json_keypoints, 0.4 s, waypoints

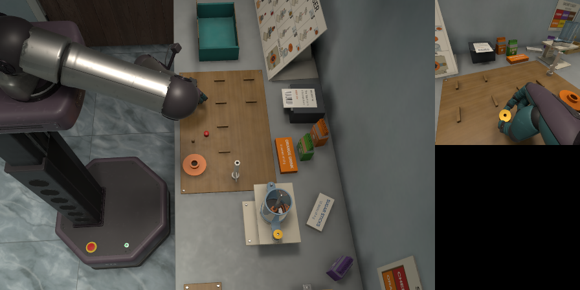R 441 189 54, 36 35 -87, 71 -71 1, 9, tips 15 29 124, 16 61 125, 7 44 63, -10 42 56, -22 41 51. Base. Camera 437 -541 1163, 4 43 -90, 100 -6 1
{"arm": {"points": [398.4, 147.8, 158.3, 431.4, 199.5, 54.2, 451.6, 179.2, 54.5], "thumb": [15.0, 29.3, 124.4], "index": [15.6, 61.5, 125.5], "middle": [6.9, 44.4, 63.1], "ring": [-10.4, 41.9, 56.5], "little": [-21.9, 41.5, 51.0]}, "base": [0.0, 0.0, 0.000]}

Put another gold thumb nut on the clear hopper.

{"arm": {"points": [431.6, 67.7, 197.5, 479.9, 104.2, 93.4, 489.5, 86.6, 93.6], "thumb": [17.0, 49.7, 117.6], "index": [19.0, 42.9, 118.6], "middle": [6.8, 44.5, 63.0], "ring": [-10.6, 42.1, 56.3], "little": [-21.5, 41.5, 50.8]}, "base": [0.1, 0.0, 0.000]}
